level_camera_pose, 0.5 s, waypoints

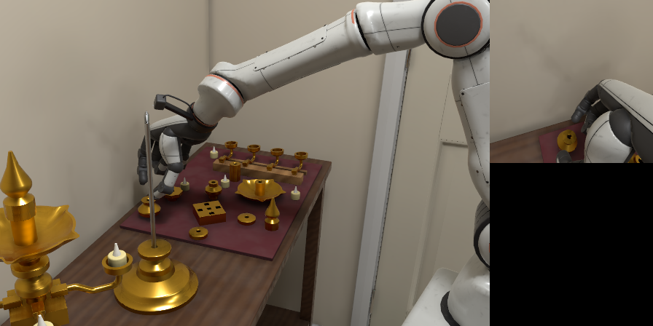R -191 520 1007, -31 93 -20, -49 2 87, 37, tips 22 26 166, 22 107 167, 9 62 106, -14 57 94, -30 55 85. Base. Camera 1345, 1 42 91, 100 -2 0
R452630502469593480451502587037t500500500i500500500m500500500r500500500l500500500 B500500500

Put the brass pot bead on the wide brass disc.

R452634503466593484457500590037m500500499
